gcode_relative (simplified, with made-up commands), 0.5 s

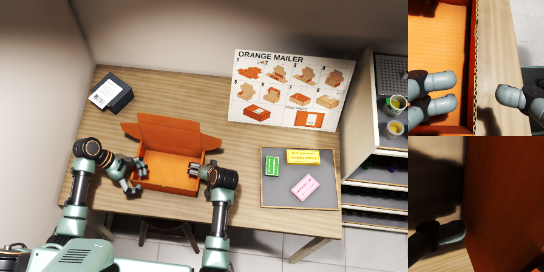R 543 -118 28, 42 37 -83, -12 93 35, 17, tips 0 -17 129, 12 17 131, -12 16 131. L 451 74 86, -14 -68 -72, -99 8 12, 32, tips 0 25 130, 12 -24 130, -12 -24 130. Base. Camera 41 -193 1398, 42 5 -91, 12 -99 0

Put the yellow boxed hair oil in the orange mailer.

T1 G91 G1 X-4.5 Y-61.6 Z0.5
T2 G91 G1 X-17.9 Y71.3 Z43.6 A20.9 B-22.3 C-18.2 S31.7
